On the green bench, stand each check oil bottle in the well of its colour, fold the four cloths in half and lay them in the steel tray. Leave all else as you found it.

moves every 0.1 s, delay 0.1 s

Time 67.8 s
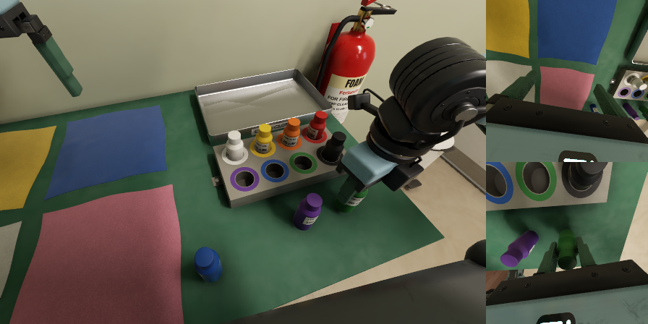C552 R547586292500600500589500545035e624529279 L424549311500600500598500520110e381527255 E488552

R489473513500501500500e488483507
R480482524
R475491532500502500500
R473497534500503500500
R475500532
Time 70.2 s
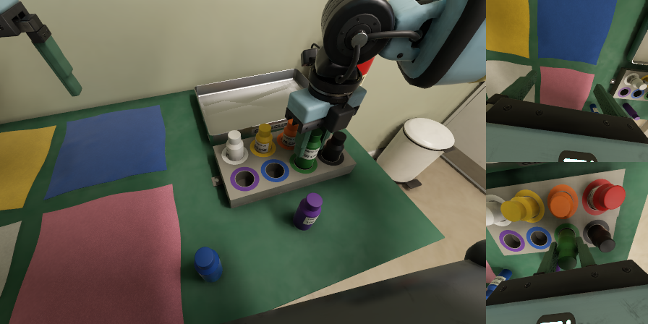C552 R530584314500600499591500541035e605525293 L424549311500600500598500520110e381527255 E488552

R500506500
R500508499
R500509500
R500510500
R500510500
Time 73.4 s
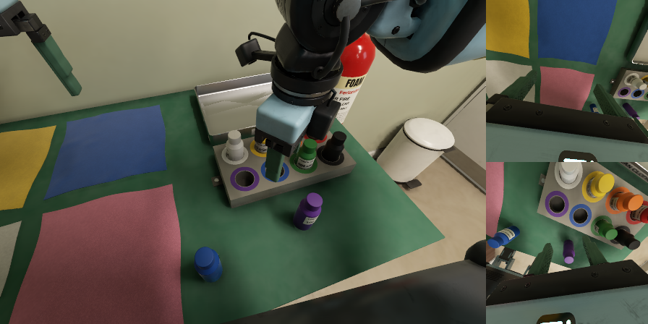C552 R512571294500600500552499585058e589516297 L424549311500600500598500520110e381527255 E488552

R482500481499483500500
R481501481499484500500
R479502477500484500503
R476504472500484501500e470496504
R472506469500484501500e463495503
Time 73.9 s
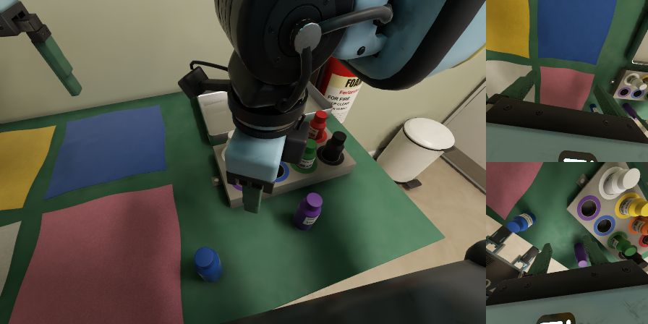C552 R501572282500600500523500597061e576515300 L424549311500600500598500520110e381527255 E488552

R470507467500484500500e459497503
R472507468500485500500e459501502
R475507472500487500500e464501500
R480505478500490501500e471500498
R486503484500493501500e480500498
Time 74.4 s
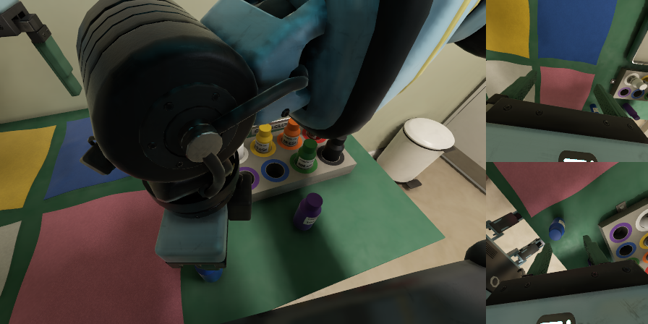C552 R487575266500600501498499600061e556514301 L424549311500600500598500520110e381527255 E488552

R491502491499496500500e488500499
R495502495499498500500
R498501498500499500500
hold
hold
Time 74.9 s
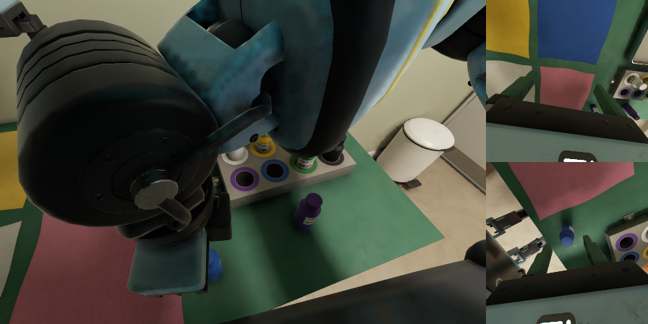C552 R484576263500600500494500600061e552514301 L424549311500600500598500520110e381527255 E488552

R499506499
R499513498
R499519498
R499521499
R499522499
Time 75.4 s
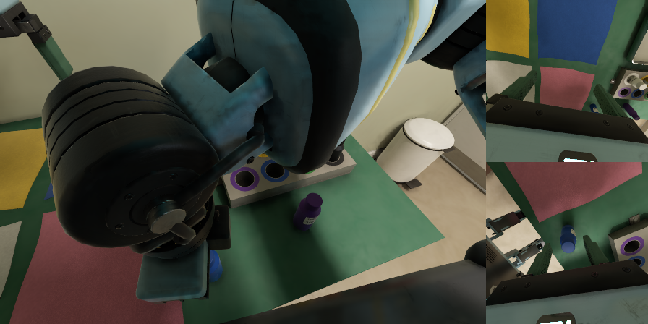C552 R484584263500600500494500600061e550518302 L424549311500600500598500520110e381527255 E488552

R500522500
R500520500
R500515500e498505501
R500509500
R500504500
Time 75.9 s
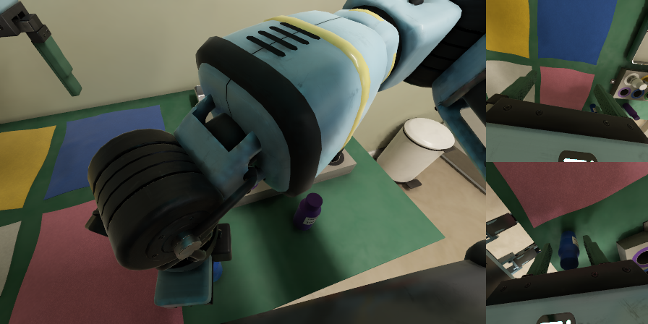C552 R484592262500600500493500600061e549522303 L424549311500600500598500520110e381527255 E488552

hold
hold
hold
R500500501500500500463
hold
hold
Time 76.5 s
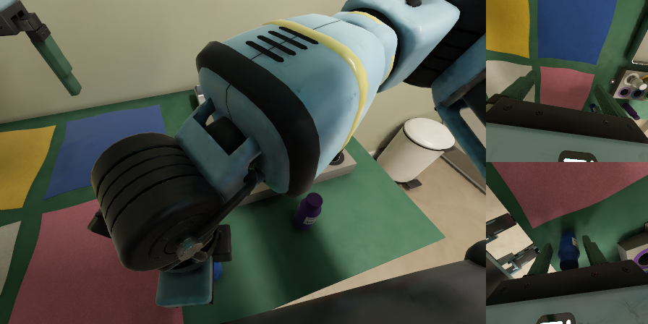C552 R484593263500600500493500600044e549522303 L424549311500600500598500520110e381527255 E488552

hold
hold
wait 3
R500492499
R500483499
R500473500
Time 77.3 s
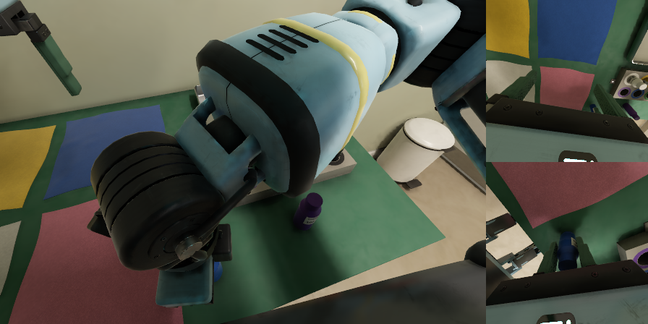C552 R484590262500600500493500600035e549521302 L424549311500600500598500520110e381527255 E488552

R502467503500501500500
R507471511500505500500
R513481519500511500500e524488499
R517492525500515500500
R519498529500516500500
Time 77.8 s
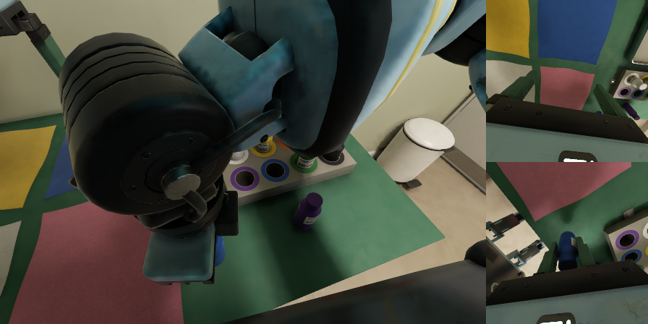C552 R488578268500600500505500600035e559515302 L424549311500600500598500520110e381527255 E488552

R520500530500516500500
R520500531500517500500
R520500531500517499500
R519500530500517499500e525500497
R518500527500517500500
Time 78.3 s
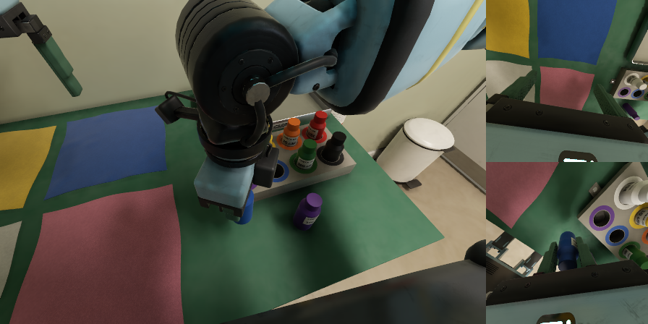C552 R498578285500600500535500594035e575517302 L424549311500600500598500520110e381527255 E488552

R517500525500517500500
R516500525500517500500
R516500525500517500500
R516500525500517500500
R516500524500516500500e516499495
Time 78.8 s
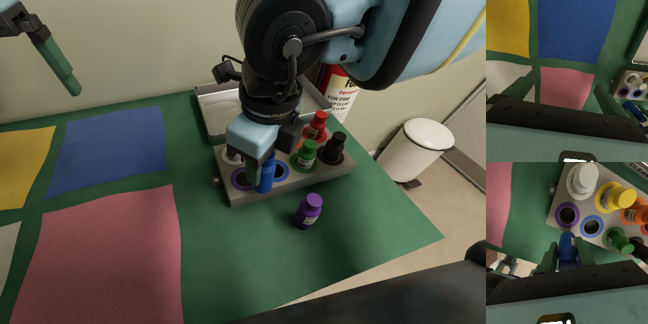C552 R507577299500600500563500577035e586519300 L424549311500600500598500520110e381527255 E488552

R515500523500515500500
R513500519501514499500
R509505513501510499500
R505509507500505500500
R502509503
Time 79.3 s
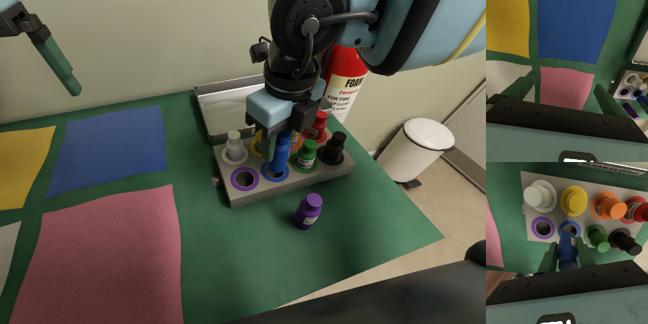C552 R514579308500600500580500560035e591520298 L424549311500600500598500520110e381527255 E488552

R500506501
hold
R500501500
R500500500
hold
hold
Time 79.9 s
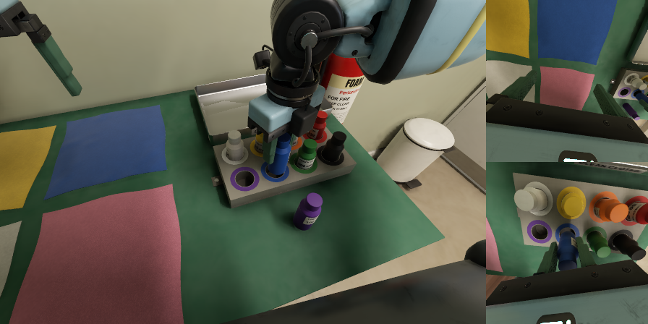C552 R514581309500600500580500560035e591521299 L424549311500600500598500520110e381527255 E488552

R499503501
R498506501
R499505501
hold
hold
R500500500
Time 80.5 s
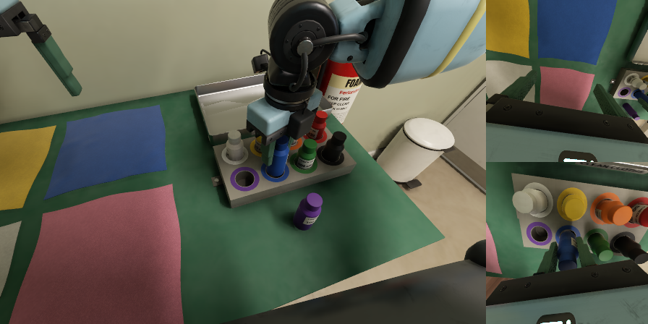C552 R514583309500600500580500560035e591522299 L424549311500600500598500520110e381527255 E488552

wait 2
R500502500
R500505500
R500506500
R500506500
R500507500
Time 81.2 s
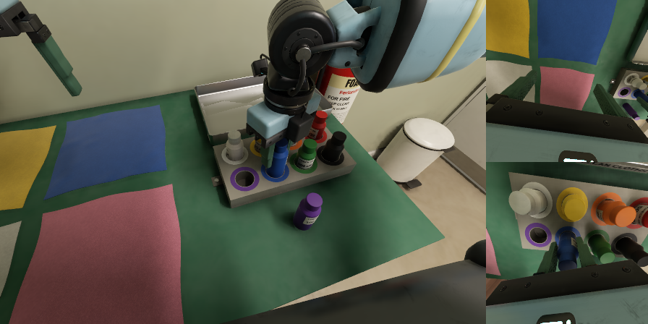C552 R514586309500600500580500560035e590523299 L424549311500600500598500520110e381527255 E488552

R500509500
R500510500
R500510500
R500507500
R500503500
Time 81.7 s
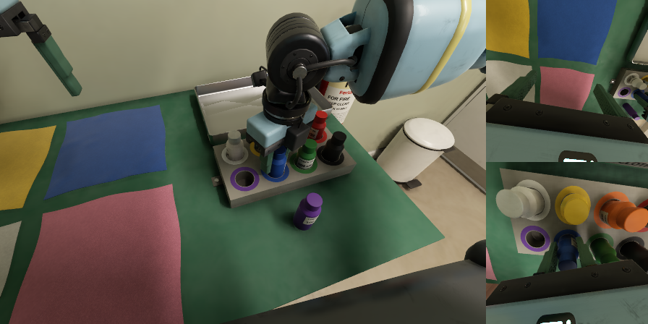C552 R514590309500600500580500560035e590526300 L424549311500600500598500520110e381527255 E488552

R500501500
hold
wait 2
R500500500500500500515
hold
hold
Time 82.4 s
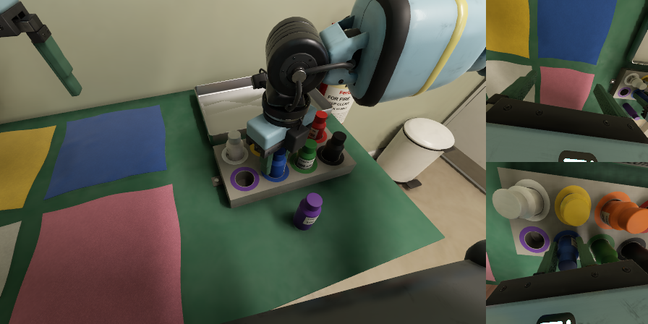C552 R514591309500600500580500560046e590526300 L424549311500600500598500520110e381527255 E488552

hold
hold
hold
R500492500
R500483500e500488497
R500473500
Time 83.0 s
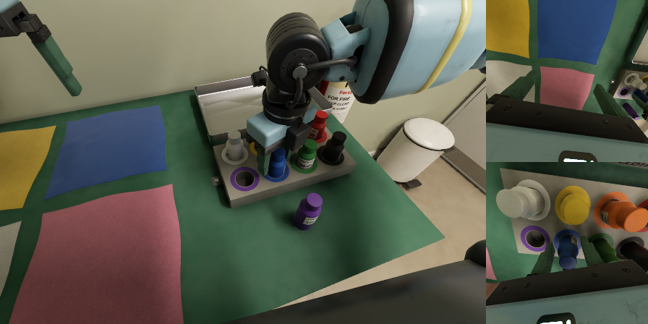C552 R514586310500600500580500560050e590524300 L424549311500600500598500520110e381527255 E488552

R500467498
R504466491
R509471483500499500504
R515486472500498500500
R519501464500498500500e520495489
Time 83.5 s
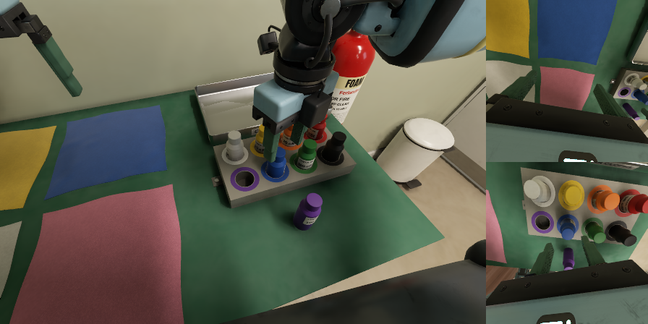C552 R518573300500600500579500561054e595517296 L424549311500600500598500520110e381527255 E488552

R519507463500498500503
R517507467500498500504
R513506475
R509505482499499499500
R505503489
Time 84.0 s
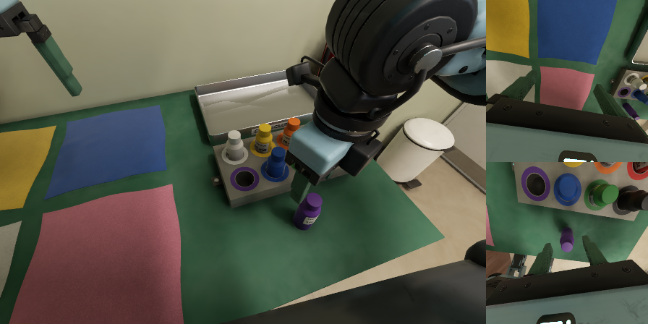C552 R525576287500600500577500564058e603517292 L424549311500600500598500520110e381527255 E488552

R503501494
hold
hold
R500500500
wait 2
R500506500
R500513500
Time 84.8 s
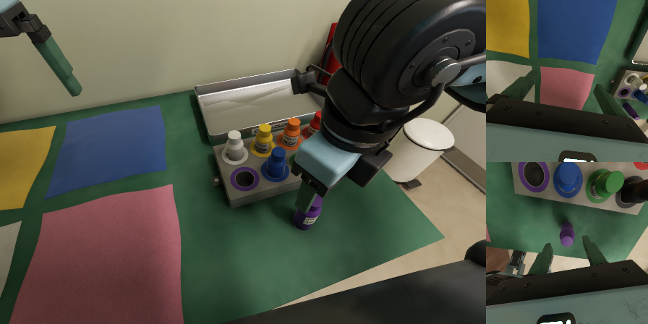C552 R526576285500600500577500564058e603518292 L424549311500600500598500520110e381527255 E488552

R500518500e500507503
R500521500e499506503
R500522500
R500521500
R500519500
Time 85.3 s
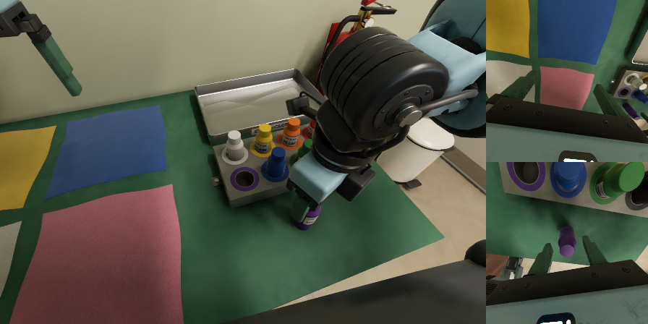C552 R526587285500600500577500564058e603523294 L424549311500600500598500520110e381527255 E488552

R500515500
R500509500
R500504500
hold
hold
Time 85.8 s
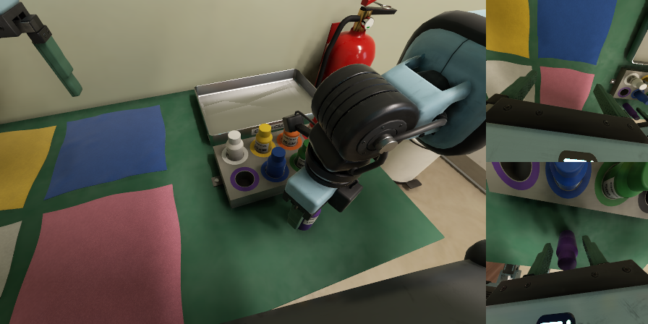C552 R526593285500600500577500564058e602525295 L424549311500600500598500520110e381527255 E488552

hold
R500500500500500500466
hold
hold
hold
hold
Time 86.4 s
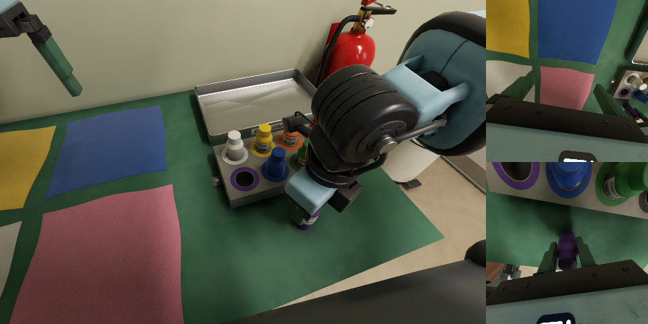C552 R526593285500600500577500564035e602525295 L424549311500600500598500520110e381527255 E488552

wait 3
R500493500
R500485500
R500476500e502487495
R498470501e500482494
R487472505
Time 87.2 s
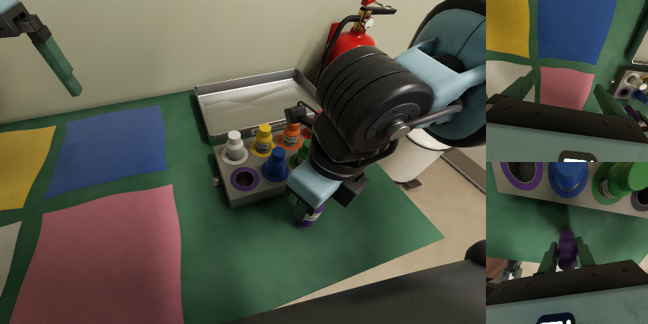C552 R526585285500600500577500564035e603520293 L424549311500600500598500520110e381527255 E488552

R475479511500501500500
R467489515500502500500
R463496518
R463500521500502500500e465497512
R466500524e468498509
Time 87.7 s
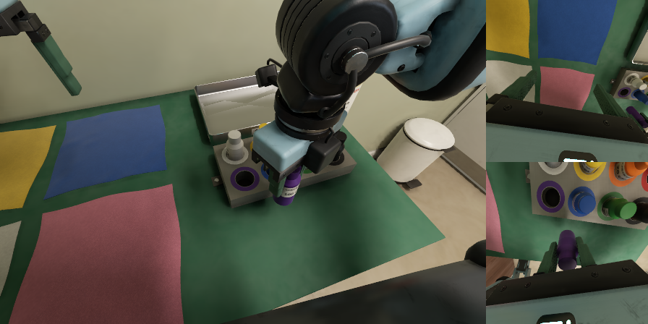C552 R509577293501600499579500562035e586516299 L424549311500600500598500520110e381527255 E488552

R472500525500502501500e474499506
R478501524e479502505
R486505518e486504504
R493510510501500500500e493508504
R497509504e497507503
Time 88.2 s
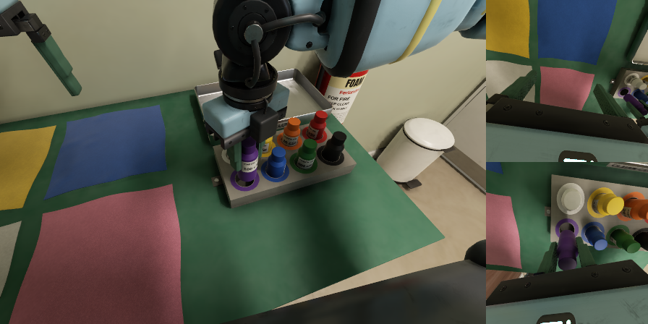C552 R499579303500600499580500560035e576518302 L424549311500600500598500520110e381527255 E488552

R499506500e499502501
hold
R500501500
hold
hold
hold
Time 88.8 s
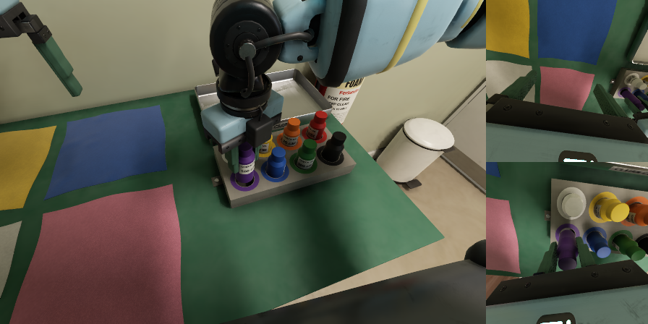C552 R498581304500600500580500560035e576519302 L424549311500600500598500520110e381527255 E488552

R500503500
R500506500
R501507500
R501507500
R500507500
R500507500
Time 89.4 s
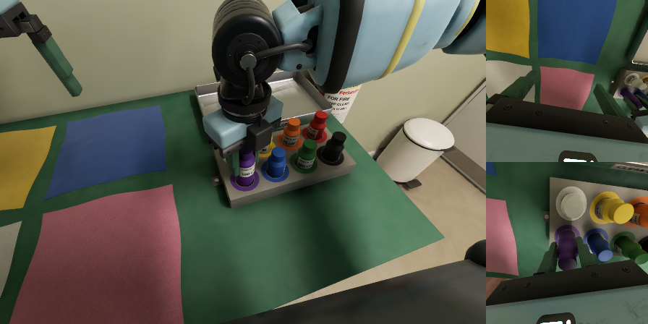C552 R499585304500600500580500560035e576521303 L424549311500600500598500520110e381527255 E488552

R500508500
R500509500
R500510500
R500511500
R500508500
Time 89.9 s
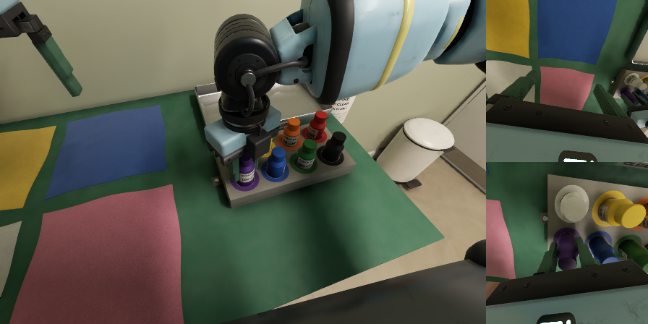C552 R498590304500600500580500560035e575523303 L424549311500600500598500520110e381527255 E488552

hold
R500500500
R500500500
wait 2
R500500500500500500515
hold
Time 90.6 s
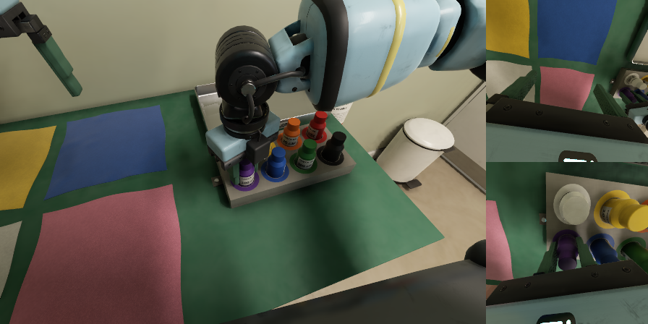C552 R498591304500600500580500560036e575524304 L424549311500600500598500520110e381527255 E488552

hold
hold
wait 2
R500488500
R500475500
R500465500e502481494
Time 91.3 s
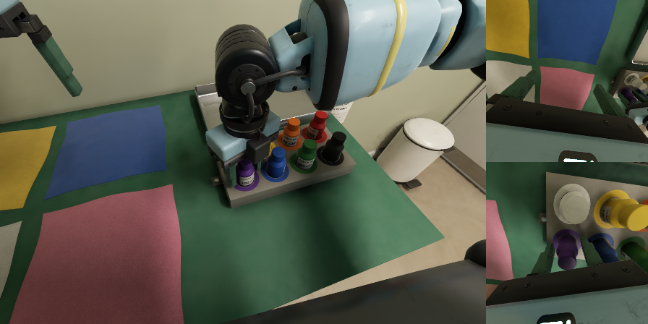C552 R498586304500600500580500560050e576522303 L424549311500600500598500520110e381527255 E488552

R500462499e501479493
R500464499e501483494
R500471500e499486495
R500484500
hold
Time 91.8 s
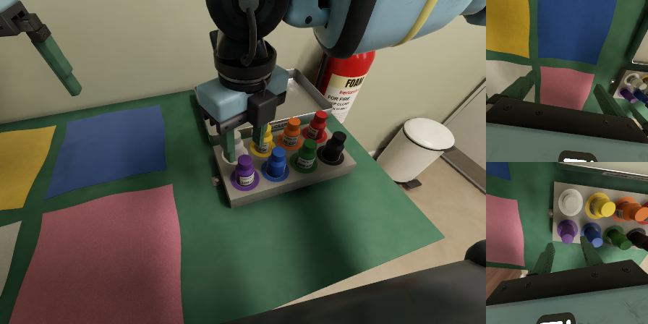C552 R498570304500600500580500560050e576513300 L424549311500600500598500520110e381527255 E488552

hold
hold
B498498502
B495492508
B490483517
B486476525
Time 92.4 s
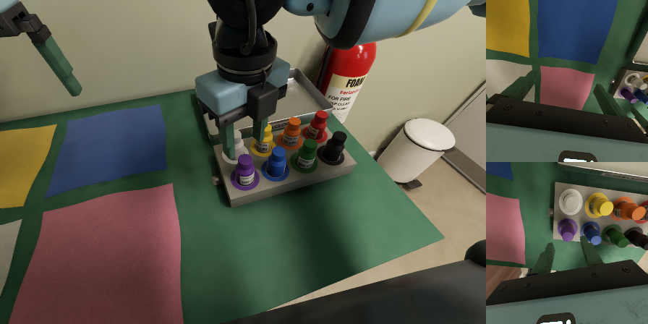C552 R499570304501600500580500560050e577513300 L424549311500600500598500520110e382527253 E488552

B484471529
B483470531
B484471529
B486476525
B490483518
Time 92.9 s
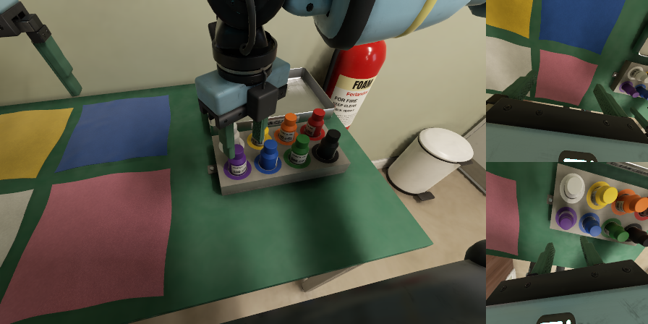C552 R498570304500600500580500560050e576513300 L424549311500600500598500520110e381527254 E488552

B495492509
hold
hold
hold
hold
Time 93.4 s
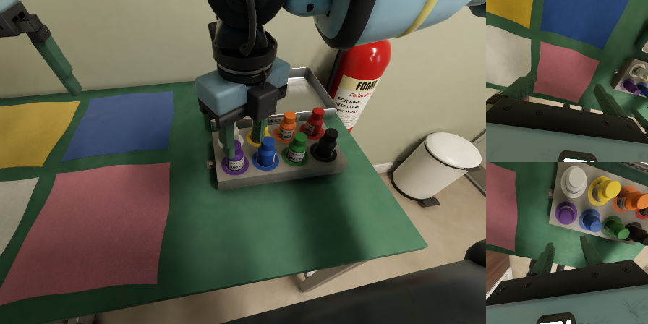C552 R499570304500600500580500560050e576513300 L424549311500600500598500520110e381527255 E488552

hold
hold
hold
E512500
E539500
E573500
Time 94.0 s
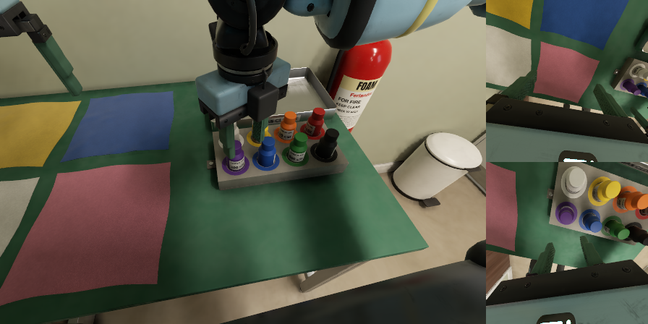C552 R502570304500600500583500556050e579513296 L428549314500600500599500515110e382527261 E491552

E601500
E613500
E605500
E578500
hold
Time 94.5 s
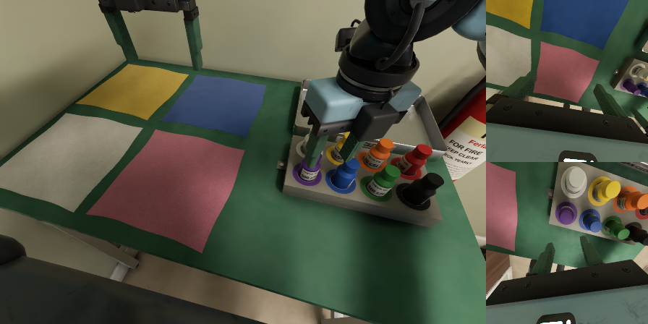C552 R541570291500600500600500507050e603513245 L482549338500600500593500463110e415527315 E521552

hold
hold
hold
hold
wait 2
R497500501500503500500 L497501499500502500500
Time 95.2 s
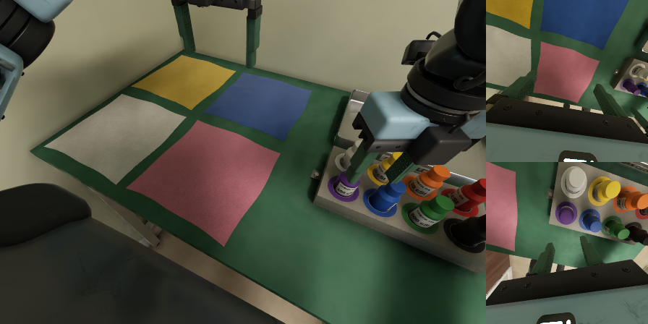C552 R545570288500600500600500500050e604513238 L489549338500600500590500457110e421527320 E525552

R494500502500506500500 L494502499500504500494e492497498
R491500504500510500500 L491504498500507500500e487493496
R488500505500513500500 L489505497500509500496e484493495
R486500506500514500500 L487506496500510500500e483496495
R484500507500516500500 L485506496500511500495e482494494
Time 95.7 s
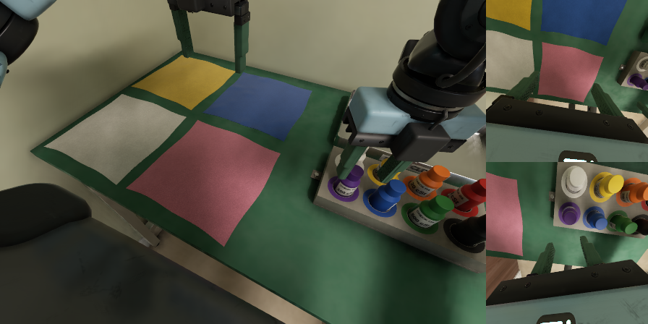C552 R540570290500600500599500484050e600512242 L485551337500600500585500447100e415525318 E525552

R484500507500517500500 L484507497500512500500e481494493
R484500507500517500500 L485507497500512500495e482495493
R484500507500517500500 L485507496500512500500e483500494
R483500507500517500500 L485506496500512500496e483505495
R483501506500516500500 L484506496500511500500e484505495
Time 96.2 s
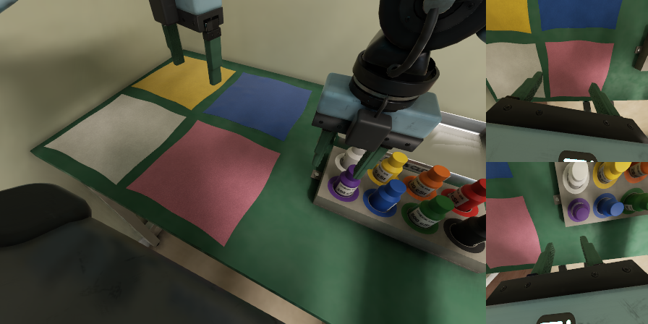C552 R532570294500600500589500454050e592509247 L476555335500600500571500429086e405524315 E525552

R484500507500516500500 L485506496500511500495
R484500507500517500500 L485507496499512500500
R484500507501517500500 L485507496499512500495
R484500506501517500500 L485507496500512500500
R484500506500516500500 L486507496500512500495
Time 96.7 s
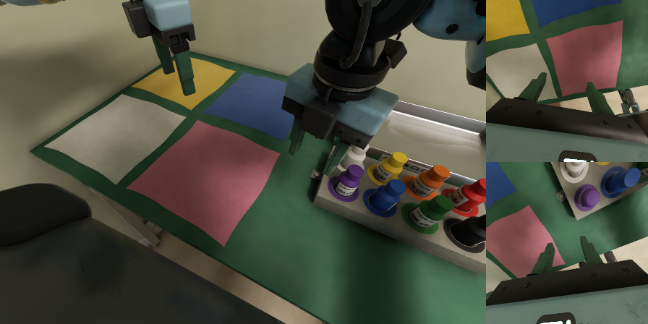C552 R523570297500600500570500428050e583507251 L468558333500600500553500416076e397528312 E525552

R484502506500516501500 L487508496500511500500
R485503506500517501500 L488509497500511500497
R486504505500517500500e484496505 L490510497500513500500
R487506504500517500500e484495504 L493511496500514500500
R487507504500517500500 L495513496500514500500
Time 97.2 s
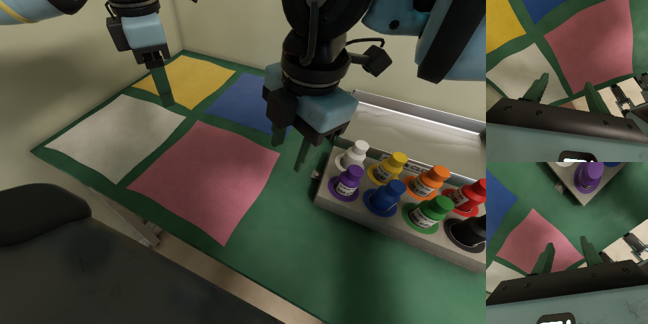C552 R515572300500600500544500410050e575506254 L462563332500600500533500405068e391531309 E525552

R489508503500516500500 L496513497500514500495
R489508503500516500500 L498514497500515500500
R489509502500517500500 L499515497500515500500
R489510502500517500500 L499515496500515500500
R488510502500517500500 L499515497500515500495
